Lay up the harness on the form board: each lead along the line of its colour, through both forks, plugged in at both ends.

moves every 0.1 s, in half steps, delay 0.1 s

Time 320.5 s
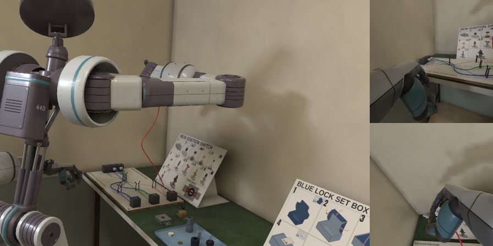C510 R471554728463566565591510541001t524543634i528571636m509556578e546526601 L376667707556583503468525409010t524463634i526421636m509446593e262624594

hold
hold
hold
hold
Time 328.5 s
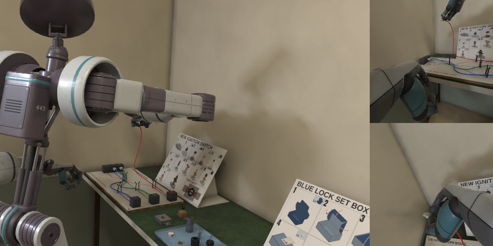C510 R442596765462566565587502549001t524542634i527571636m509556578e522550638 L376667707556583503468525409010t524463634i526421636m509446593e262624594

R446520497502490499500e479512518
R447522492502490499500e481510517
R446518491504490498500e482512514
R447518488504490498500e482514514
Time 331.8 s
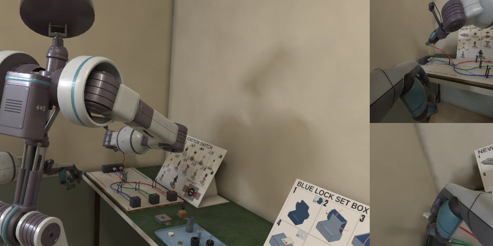C510 R420635777466561572586489549001t524542634i527571636m509556578e494585647 L376667707556583503468525409010t524463634i526421636m509446593e262624594

hold
hold
hold
hold
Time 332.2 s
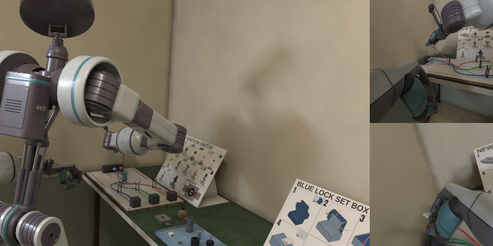C510 R420635777467561572587490549001t524542634i527571636m509556578e494585647 L376667707556583503468525409010t524463634i526421636m509446593e262624594

hold
R500500500
hold
hold
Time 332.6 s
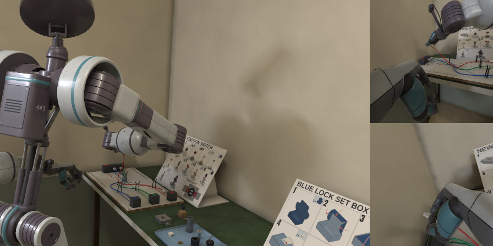C510 R420635777467561572587489549001t524542634i527571636m509556578e494585647 L376667707556583503468525409010t524463634i526421636m509446593e262624594

hold
hold
R501484493
R504468483498498501500
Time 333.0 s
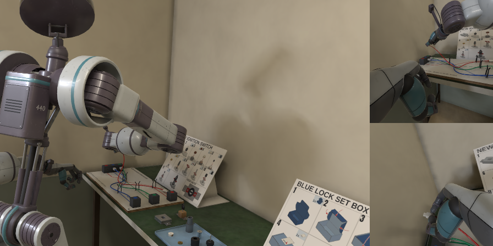C510 R420634777467561572587490549001t524542634i527571636m509556578e495585647 L376667707556583503468525409010t524463634i526421636m509446593e262624594

R507450475498496501500e534472494
R508442473496494502500e540464492
R509438470496494502500t502509496e541464489
R511438469496496502500t502511495i502490495e538466488
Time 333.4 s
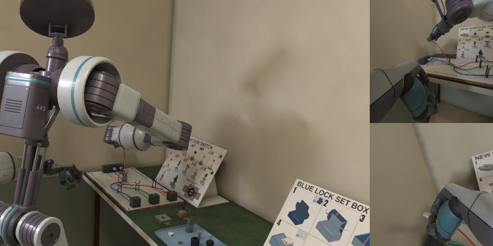C510 R421624772464562570585491551001t524542634i527571636m509556578e503578645 L376667707556583503468525409010t524463634i526421636m509446593e262624594

R510442467496496502500t502512494i502489494e536468489
R512440471496498502500t502514493i503487493e535466489
R516440471496500502500t502515493i503486492e532466488
R516440471496500502500t502517492i503485491e531466487
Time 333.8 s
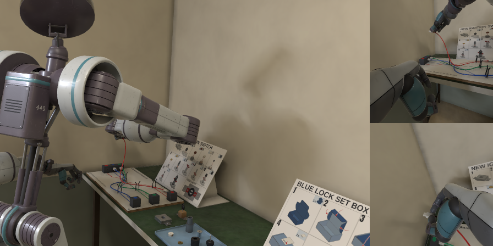C510 R423611765463563568585493553001t524542634i528571636m509556578e510572642 L376667707556583503468525409010t524463634i526421636m509446593e262624594

R518442471496500500500i502485491e529468487
R519446472496502500500e528470488
R524448479496504502500i498484490e524470490
R524452485496504502500e520472491
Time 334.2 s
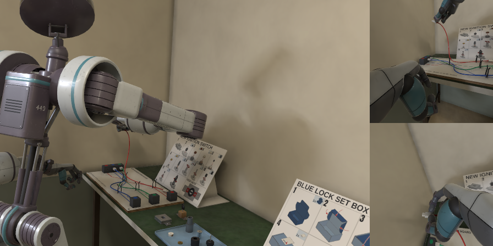C510 R427598758463564567585495552000t525544634i534570637m509556578e516565639 L376667707556583503468525409010t524463634i526421636m509446593e262624594

R522468499496506502500e509480501
R516486513498508501500t503512493i492488492
R504506524499506498500t503508495i491492494
R494520531501506497500t504507496i494492495
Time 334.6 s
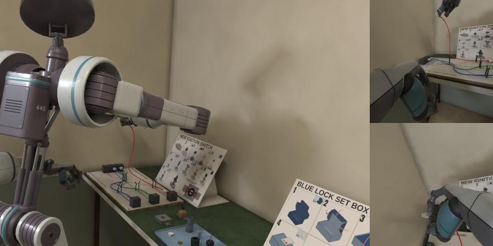C510 R431593760466565568588496548001t523542634i528570636m509556578e516563640 L376667707556583503468525409010t524463634i526421636m509446593e262624594

R487528530t505509496i501493496
R484528524t504510495
R486522519e478506516
R487518514501502497500
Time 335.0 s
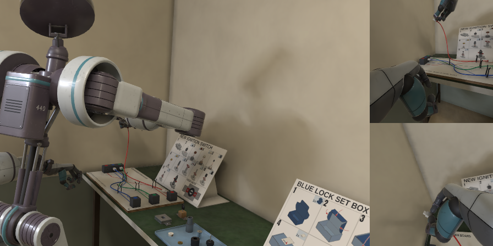C510 R428599766468565569589496546001t525542634i528570636m509556578e511566644 L376667707556583503468525409010t524463634i526421636m509446593e262624594

R493510509
R497506503500500500500
hold
hold
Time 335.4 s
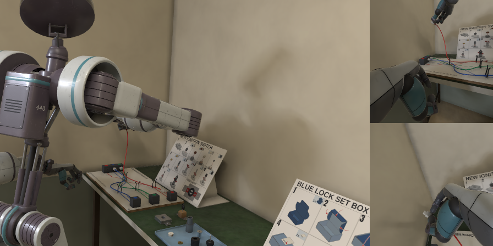C510 R428601767468565569589495546001t525542634i528570636m509556578e509567645 L376667707556583503468525409010t524463634i526421636m509446593e262624594

hold
hold
hold
hold
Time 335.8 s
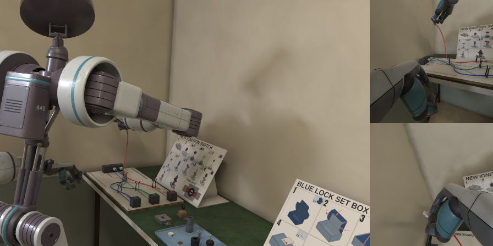C510 R428601767468565569589495546001t525542634i528570636m509556578e509567645 L376667707556583503468525409010t524463634i526421636m509446593e262624594

hold
hold
hold
hold
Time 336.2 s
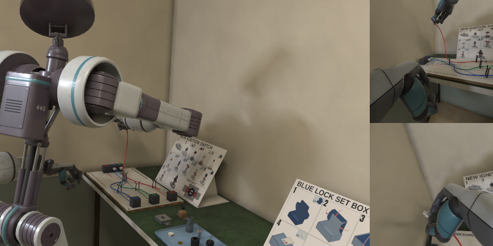C510 R428601767468565569589495546001t525542634i528570636m509556578e509567645 L376667707556583503468525409010t524463634i526421636m509446593e262624594

hold
R505512511499498498500
R509528522501496497500t502510495
R514542529501496497500i501492496e496510500
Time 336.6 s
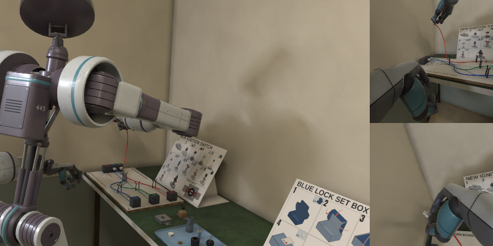C510 R429603769468565569588494547001t525542634i528570636m509556578e509568645 L376667707556583503468525409010t524463634i526421636m509446593e262624594

R519548533500496496500t502512494i501491495e494508501
R522548536500496496500t503514493i502489494e490512502
R523552534500498496500t503516492i502487493e488516503
R524554531500500496500t503518491i503486492e486518504
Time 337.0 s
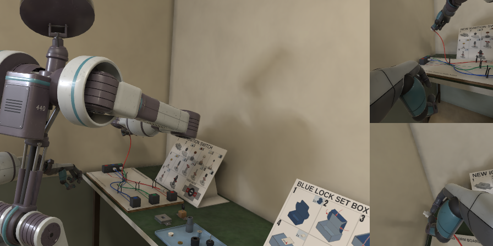C510 R433614777469567568587491549001t525542634i527570636m509556578e507570646 L376667707556583503468525409010t524463634i526421636m509446593e262624594

R524552531500500496500t503519490i503484491e483518505
R524554531498502496500t504520489i504483490e481520506
R527558528498506496500t504520489i501482488e477522508
R529560522498510494500i500481487e475524508
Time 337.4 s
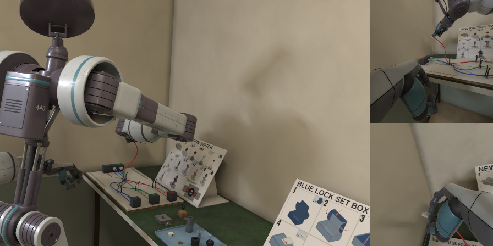C510 R439626783472568567587489548000t524544634i526572638m509556578e503574647 L376667707556583503468525409010t524463634i526421636m509446593e262624594

R528556520498510494500e473522509
R529560516497510497500e476522506
R527562508495508498500e479522502
R521564493492502497500e489522496
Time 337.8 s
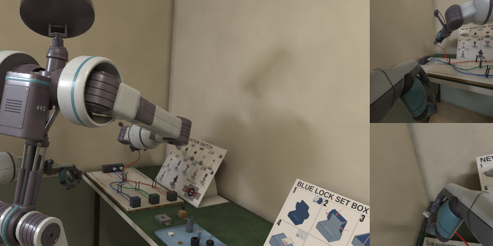C510 R445638787477571567590488543000t525544634i527572637m509556578e498579648 L376667707556583503468525409010t524463634i526421636m509446593e262624594

R515562478491498495500e503518488
R505554461492492497500t504518491i504482489e517514479
R489540450492486497500t503514493i503486491e528508475
R477524447492484497500t503510494i502489493m500500499e529502477
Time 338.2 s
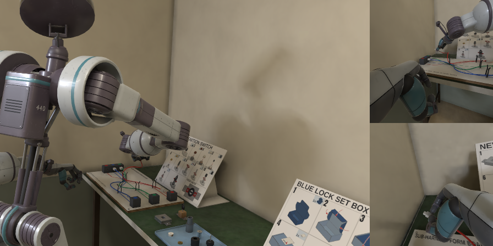C510 R446651779476575561587488548000t524543634i527571637m509556578e500582645 L376667707556583503468525409010t524463634i526421636m509446593e262624594

R467522444493484499500t503510495i502489494e525502478
R459512450494482501500i502490494e523498482
R458506453496484500500t503512494i502488493m500500501e518496486
R454506454496484500500t503511495i502489494e513498490
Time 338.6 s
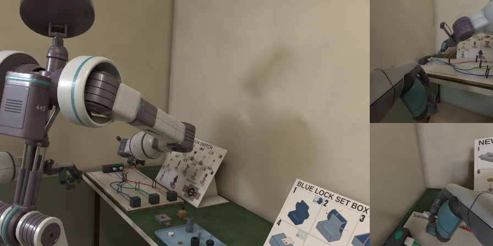C510 R437654768470578555580490559000t525543634i527571637m509556577e505582641 L376667707556583503468525409010t524463634i526421636m509446593e262624594

R453502457496484500500t503510495i502490494e510498493
R452502460497486499500t503512494i503488493e507500495
R451504462497486499500t503510495i502490494e504502498
R451506467497488499500t502510495e498504501
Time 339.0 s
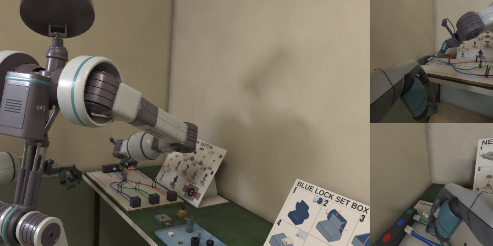C510 R427655758465580549573490567000t525543634i528571637m509556578e507582639 L376667707556583503468525409010t524463634i526421636m509446593e262624594

R453508472497490499500e493504503
R453512481498490501500
R457518490498492501500
R462520497
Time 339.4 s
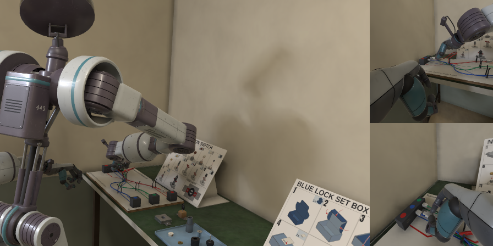C510 R417658754462581546569491572001t525543634i527571637m509556578e504584640 L376667707556583503468525409010t524463634i526421636m509446593e262624594

R467516503500498500500e475510513
R473514509500498500500e476506515
R481510511e481504512
R490506507
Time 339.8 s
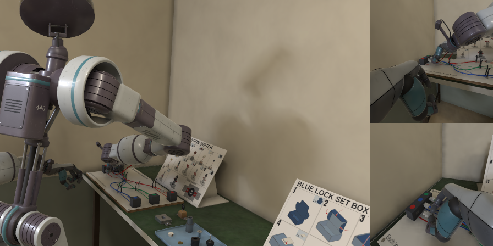C510 R411661755462581545568491573001t525543634i527571637m509556578e499586643 L376667707556583503468525409010t524463634i526421636m509446593e262624594

Rt500510495
hold
hold
hold
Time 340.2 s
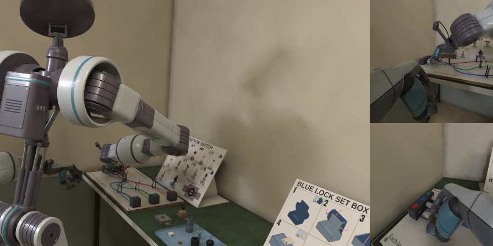C510 R410661756462581545568491573000t524543634i527571637m509556578e498586643 L376667707556583503468525409010t524463634i526421636m509446593e262624594

hold
R498500501499504498500
R496498500496506495500
R496498500493508494500
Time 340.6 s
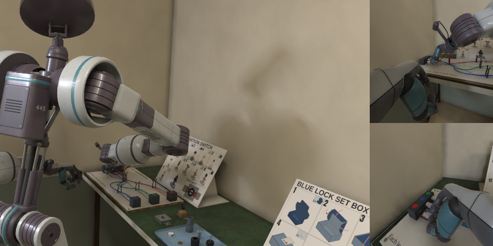C510 R410661756464582545569491572000t523543634i527571637m509556578e497586644 L376667707556583503468525409010t524463634i526421636m509446593e262624594

R494496501493508494500
R494496501493508494500
R496496502495510493500
R496498502493510494500
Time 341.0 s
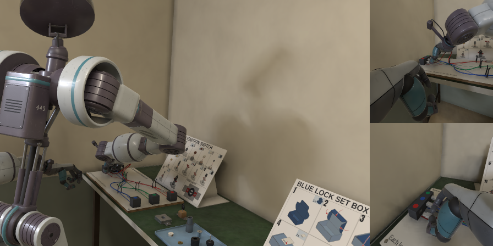C510 R409660756469585543573491568000t523543634i527571637m509556578e493586647 L376667707556583503468525409010t524463634i526421636m509446593e262624594

R496498502493508494500t502511495i502488494
R497496503493508494500t502510495i502489494
R494498502493510494500
R493498503493510494500e476492519
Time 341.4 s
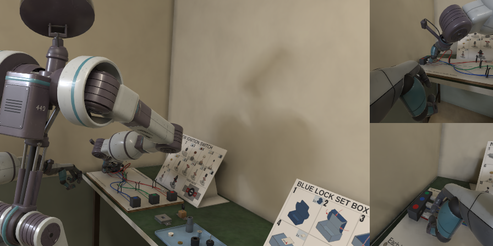C510 R409660756475588541577492563000t523543634i527571637m509556578e489586650 L376667707556583503468525409010t524463634i526421636m509446593e262624594

R494498502493508494500
R494496502493508494500t502511495
R496498500494508496500t502510495
hold
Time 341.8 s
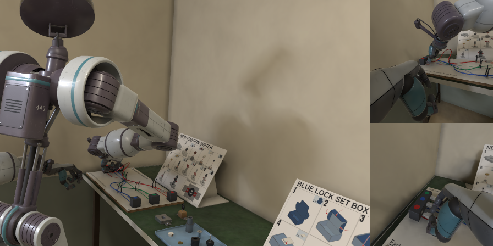C510 R408660757481591538581492559000t523543634i527571637m509556578e485584653 L376667707556583503468525409010t524463634i526421636m509446593e262624594

hold
hold
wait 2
R498500501499502498500
R499498503499506498500
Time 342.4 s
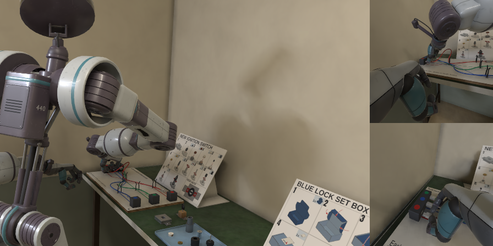C510 R408660756482591538581492558000t523543634i527571637m509556578e484585654 L376667707556583503468525409010t524463634i526421636m509446593e262624594

R499498503497506499500
R498498501497506499500
R498498501499506498500
R498498501499506498500
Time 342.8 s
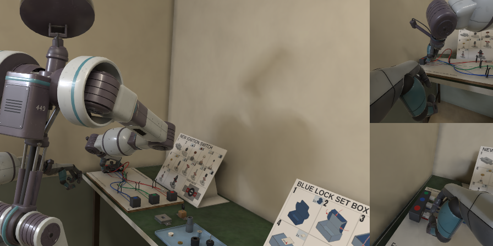C510 R408659757485592537584492554000t523543634i527571637m509556578e482585655 L376667707556583503468525409010t524463634i526421636m509446593e262624594

R498498501499506498500
R498498501498506501500
hold
hold
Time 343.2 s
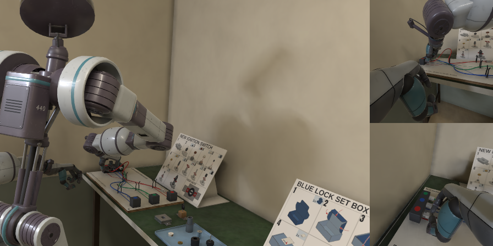C510 R407659757487592537586492551000t523543634i527571637m509556578e480585655 L376667707556583503468525409010t524463634i526421636m509446593e262624594

hold
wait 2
R500500500498500501500
R501498502497500503500
hold
